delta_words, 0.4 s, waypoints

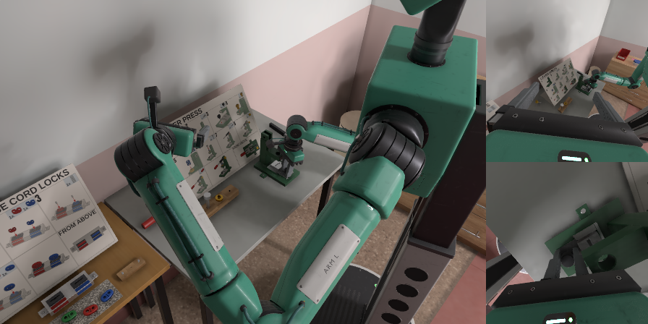R 175 1046 1083, -10 99 -5, -44 0 90, 24. L -136 512 671, 13 39 91, 98 10 -19, 110. Base. Camera 1081, 0 68 74, 100 -1 0

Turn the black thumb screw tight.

R right 2 tipnear 1 cw 12 tipright 1 close 9 L right 0 tipaway 0 B500500500
